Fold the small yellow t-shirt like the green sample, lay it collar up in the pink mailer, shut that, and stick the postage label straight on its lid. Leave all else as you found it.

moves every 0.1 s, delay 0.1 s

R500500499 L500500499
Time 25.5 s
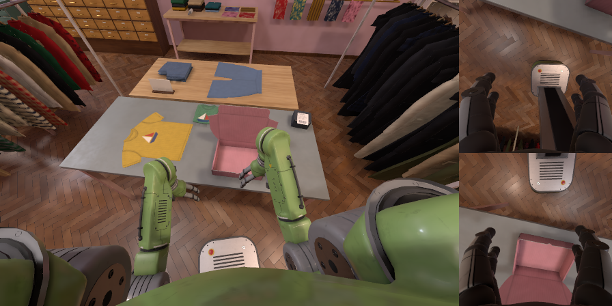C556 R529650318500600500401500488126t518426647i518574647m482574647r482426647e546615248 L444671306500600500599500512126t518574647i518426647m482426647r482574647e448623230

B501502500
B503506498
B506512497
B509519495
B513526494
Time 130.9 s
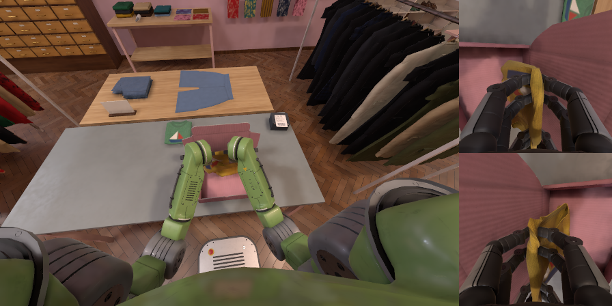C556 R503658356493585552509553415004t518488646i518508645m482509643r482490646e540638262 L470658352495585552489448585003t518509646i518490645m482493644r482511646e452633252

R502508491500500500500 L501508491500500500500
R502508486499499500500 L501508486
R502507483 L502507483499500500500
R502507481499500500500 L502506482499500500500
R502506482 L502507482499500500500
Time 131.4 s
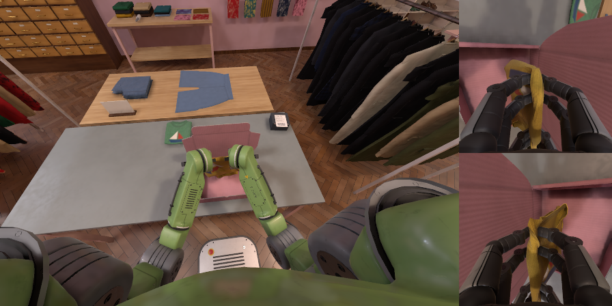C556 R504663350492586551509552415004t518488646i518508645m482509643r482490646e542639257 L471663346495586551489449585003t518509646i518490645m482493644r482511646e450635247

R502507483498500500500 L502507482498500500500
R502507484498500500500 L502506484498500500500
R502506485497500500500 L502506485497500499500
R502506485497500499500 L502507485497500499500
R502505486498500499500 L501506486497500500500
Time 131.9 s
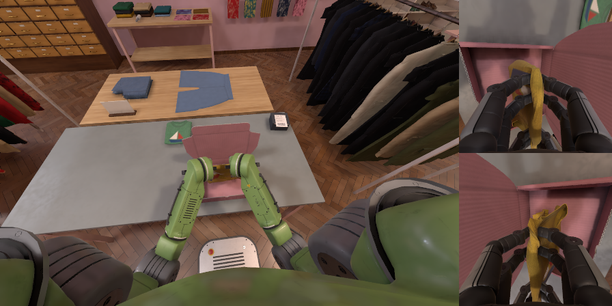C556 R505667342493588547509548413004t518488646i518508645m482509644r482490646e546640251 L472667338496588547489453587003t518509646i518490645m482493644r482511646e448636240

R502505486498500500500 L501504487498500500500
R501504488498500500500 L501503488498500500500
R501503491498500500500 L501503491
R501501495 L501501495499500500500
L500500498
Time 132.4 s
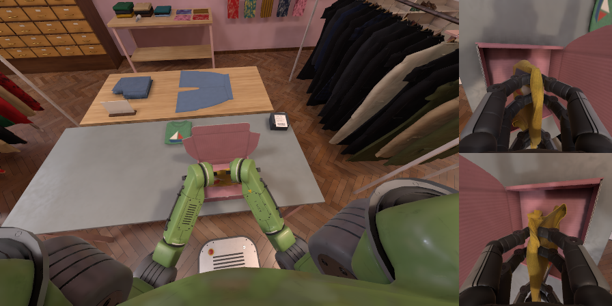C556 R506669336493590544510544411004t518488646i518508645m482509644r482490646e548640247 L473669332496590544489456589003t518509646i518490645m482493644r482511646e446636237

hold
hold
hold
hold
hold
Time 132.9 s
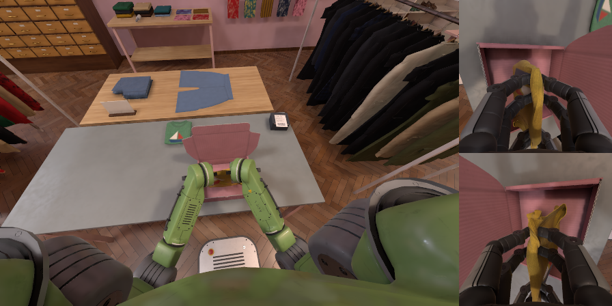C556 R506669336493590544510544411004t518488646i518508645m482509644r482490646e548639247 L473669332496590544489456589003t518509646i518490645m482493644r482511646e446636237

R499499499 L499499499
hold
hold
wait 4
R501500493 L501499494
R502500487 L501500488
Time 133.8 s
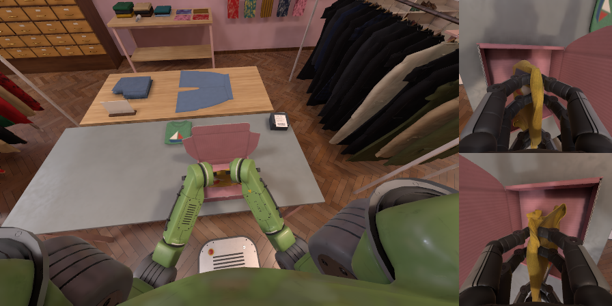C556 R506669336493590544510544411004t518488646i518508645m482509644r482490646e548639247 L472669332496590544489456589003t518509646i518490645m482493644r482511646e446635237

R502500484499500500500 L502500483499500500500
R502500482 L503500481
R502500482499500500500 L502500482499500499500
R502501484 L502502484
R502502488499500500500 L501502488499500500500
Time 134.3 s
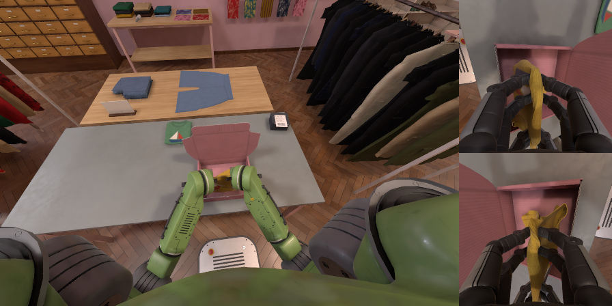C556 R506669328493590542510543410004t518488646i518508645m482509644r482490646e552639242 L473669324497590543489457590003t518509646i518490645m482493644r482511646e443635231

R501503491498500499500 L501503491498500500500
R501507495497500499500 L501506495497500500500
R501510499497500500500 L500510499496500500500
R500511502497501500500 L499511502497500499500
R499511505497500500500 L499511504498500499500
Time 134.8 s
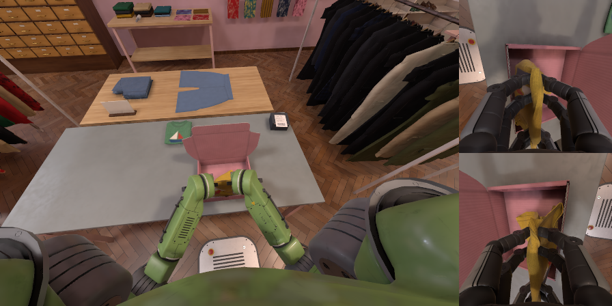C556 R507673324494592539510539409004t518488646i518508645m482509644r482490646e553639240 L474672320497592539489461592003t518509646i518490645m482493644r482511646e442635230

R499509509498500500500 L499510508498500500500
R499508512498500500500 L499509512498500500500
R498508513 L498508514
R498509513499500500500 L498508514499500500500
R499509512 L498508512499500500500
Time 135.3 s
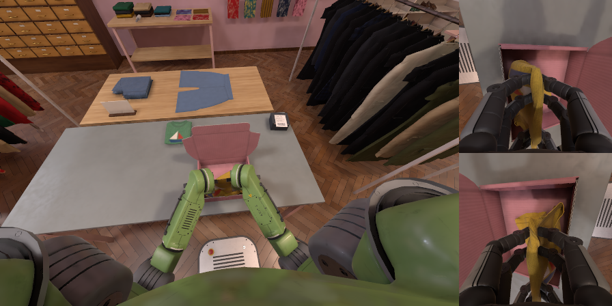C556 R506678329494594535510535407004t518488646i518508645m482509644r482490646e550640245 L473678325498594535489465593003t518509646i518490645m482493644r482511646e445636234

R499508512 L498508511
R499508511 L499508510
R499509510 L499509510
R499509510 L498509510
R499508510 L498509511
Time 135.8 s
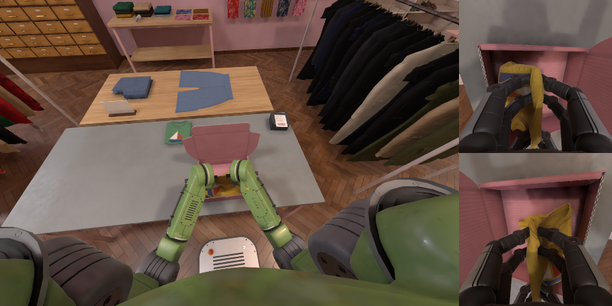C556 R506683336494594534510534407004t518488646i518508645m482509644r482490646e546641249 L472683332497594534489466593003t518509646i518490645m482493644r482511646e447638240

R499508509 L499509510
R499508508 L499507508
R499506507 L499506506
R499504505 L499504504
L500502502
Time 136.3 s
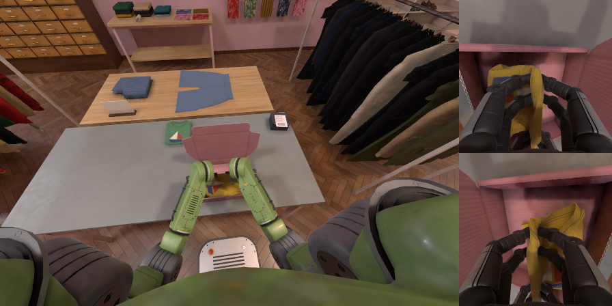C556 R505688341494594534510534407004t518488646i518508645m482509644r482490646e545642253 L472688337498594534489466593003t518509646i518490645m482493644r482511646e449638243

R500500500
L500499499
hold
hold
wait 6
R500501501 L500501502
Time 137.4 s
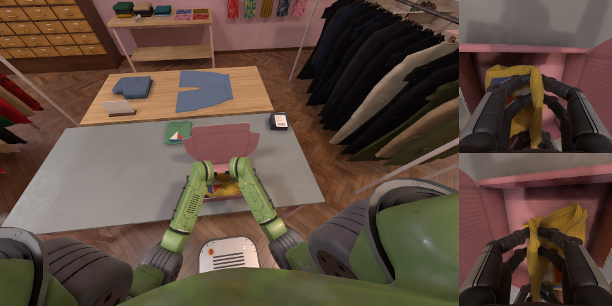C556 R505689342494594534510535407004t518488646i518508645m482509644r482490646e544642254 L472689338498594534489466593003t518509646i518490645m482493644r482511646e449639244

R500503504 L499504504
R500505506501500500500 L499505506501500500500
R499506508 L499506508
R499507509501500500500 L499506509502500500500
R499507509502501500500 L499506509
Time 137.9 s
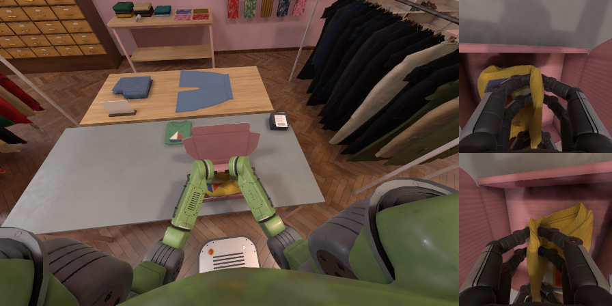C556 R505691345494594535510535407004t518488646i518508645m482509644r482490646e543642255 L471691341498594535489465593003t518509646i518490645m482493644r482511646e450639246

R499506510 L498507509
R499505509502500500500 L498506509502500500500
R499505510 L499505510
R499505510502500501500 L499505510502500500500
R499505510502500501500 L499505510502500501500
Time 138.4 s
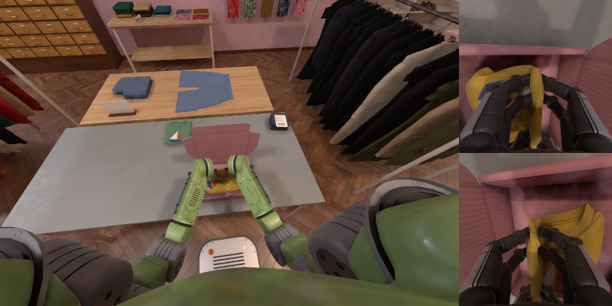C556 R504695352494593537510538408004t518488646i518508645m482509644r482490646e542643259 L471695348498593538489462592003t518509646i518490645m482493644r482511646e450640249

R499504509502500500500 L499504509502500501500
R499503507502500500500 L499503507502500500500
R499502505502500500500 L499502505
L499501502501500500500
R500499500
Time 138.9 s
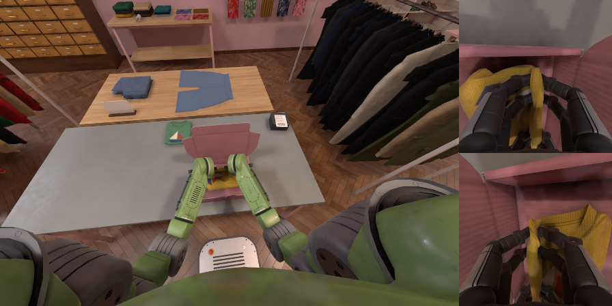C556 R503697356494591540510540409004t518488646i518508645m482509644r482490646e541643261 L470697352497592540489460591003t518509646i518490645m482493644r482511646e451640252

hold
hold
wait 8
R500500499499500500500t501535477i500457466m500459470r500546463 L500500499499500500500t501466477i500544467m500542467r500455465
R500501499498500500500t501524485i500469479m500471482r500534477 L500500499498500500500t501477486i500532480m500530480r500466478
R500501499498500500500t500504496i500494496m500495497r500508494 L500500499498500500500t500499497i500507496m500504497r500492495
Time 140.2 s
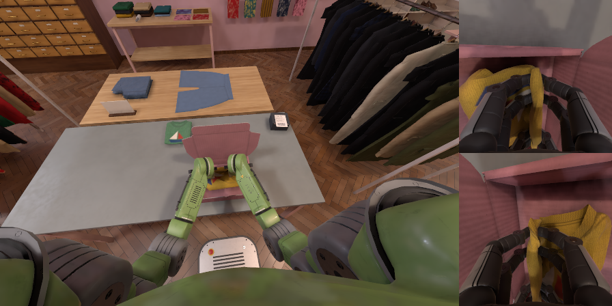C556 R503697356494591540510540409004t518488646i518508645m482509644r482490646e540643262 L470697352497592540489460591003t518509646i518490645m482493644r482511646e451640253

R501500498498500500500t500490500i500513502m500512503r500489500 L500500498498499499500t500513500i500489501m500486502r500510500
R501500498497500500500t500489501i500516502m500515503r500487500 L500500498497499499500t500514500i500485502m500483502r500512500
R500500498497500499500t500489501i500517502m500516503r500486501 L500500498497500500500t500513501i500484503m500482503r500514502
R500500498498500499500t500495501i500508501m500509502 L500500498497500500500t500506500i500491501m500491501r500507501
R500500498498500500500t500499500i500502500m500502500r500498500 L500500499498500500500t500500501i500498500m500498500r500502500
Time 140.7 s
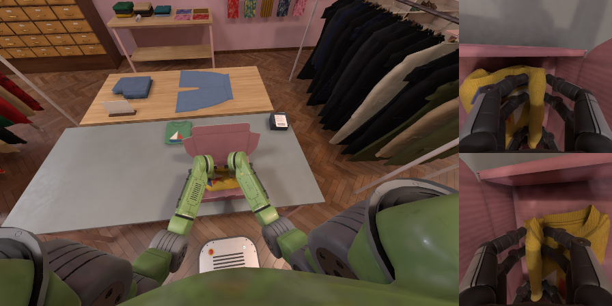C556 R503698356494593535510536407025t518479646i518519646m482520646r482480646e540642264 L470698352498593536488464593025t518522646i518481646m482481646r482520646e452639255

R500500498497500500500t500501500i500498500m500498500r500502500 L500500498498500500500t500499500i500503499m500503499r500498499
R500500498497500500500t500505498i500492498m500492498r500508498 L500501498497500500500t500493498i500512497m500511497r500489497
R500500499497500500500t500509497i500487496m500487496r500513496 L500500498497500499500t500487496i500520494m500520494r500480494
R500500499t500509497i500488496m500488496r500512496 L501500498498500499500t500487496i500519494m500519494r500481494
R500500499499500499500t500504500i500494499m500494499r500506499 L501500499499500500500t500493498i500510497m500510497r500490497
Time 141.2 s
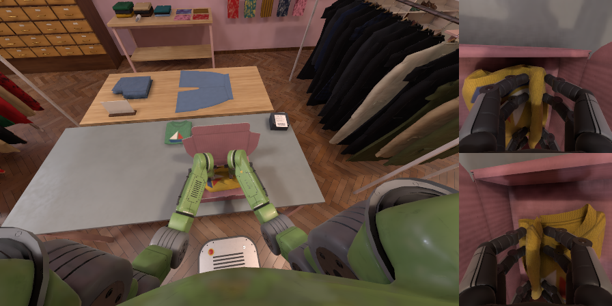C556 R503698355494595530510530405022t518480645i518518645m482518645r482482645e539642266 L470698351498595530488470595018t518519645i518485644m482485644r482515644e452639257

R500500498i500500501m500500501r500500501 L500500499t500498501i500502501m500502501r500498501
Ri500502502m500502502r500498502 Lt500501501i500498502m500500501r500500501
Lt500501502i500497503m500499502r500502502
Rt500500501i500502501m500502501r500498501 Lm500499501
Li500498501m500499501
Rr500499501 Lm500499501r500501501
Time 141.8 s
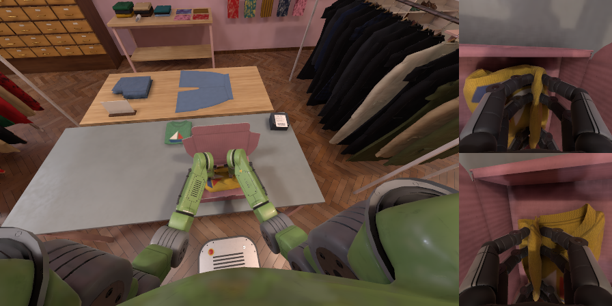C556 R503698355495596529510529405015t518484646i518515645m482515645r482485645e538642266 L470698351498596529488471595009t518514646i518489645m482489645r482511645e452639257

hold
Li500499501m500499501r500501501
Lt500501501
R500498499i500501501m500501501 L500498499i500499501r500501501
R500497500502500501500 L500497500502500500500
R500495501504500501500 L500495501504500501500t500499500
R500494502505500501500 L500494502505500501500r500499500
R499493503507500501500 L500493503506500501500
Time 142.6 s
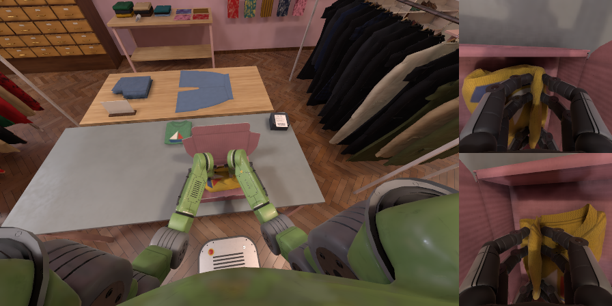C556 R503698355495595531510531406016t518484646i518516646m482516646r482484646e539642265 L470698351498595531488469594012t518515647i518488646m482488646r482513646e452639256

R500493503507500501500 L499493503507500501500
R500493504507500501500 L499493504508500501500
R499493505508500501500 L499494504508500501500
R499494505508500501500 L500493505508500501500
R500494504508501501500 L500493505508500501500
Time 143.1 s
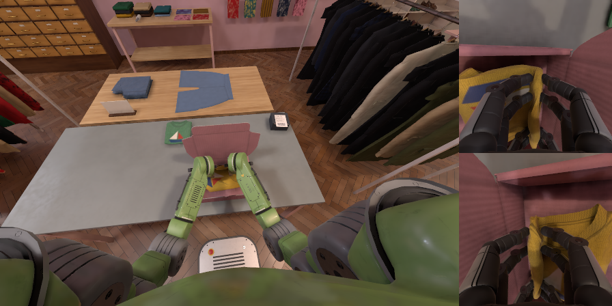C556 R503694358493590544510544411017t518484646i518517646m482516646r482484646e541643261 L470694354496590544489456589011t518514646i518488646m482488646r482512646e451640252

R499494504508501501500 L500494504508500500500
R499494504507500501500 L500495504507500500500
R499495504506500500500 L499495504507500501500
R500496503506500500500 L499496503506500501500
R500497502504500501500 L500497502
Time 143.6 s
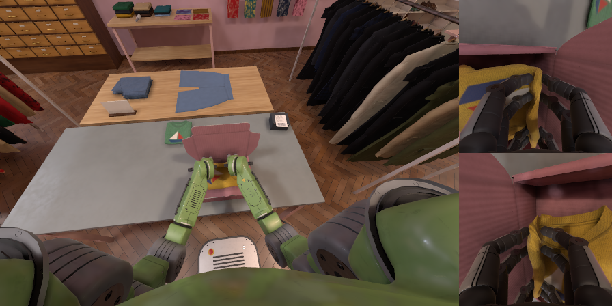C556 R503691361492583555508556417017t518484646i518517646m482516646r482484646e542643258 L469691357495583556490444582011t518514646i518488646m482488646r482512646e450641248

R500499500502500501500 L500498501502500500500
R500499500
hold
hold
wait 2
R500500499 L500500499499500500500
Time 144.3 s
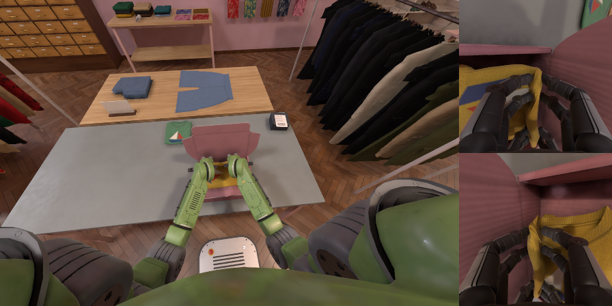C556 R503690362492581559508559420017t518484646i518517646m482516646r482484646e543644257 L469690358495581559490441580011t518514646i518488646m482488646r482512646e450641247

R500502497498500499500 L500501497498500500500
R501503496497500499500 L500503496497500500500
R501505496496500500500 L500506495496500500500
R501507495495500500500 L501506495495500499500
R500507494495500499500 L501507494495500499500
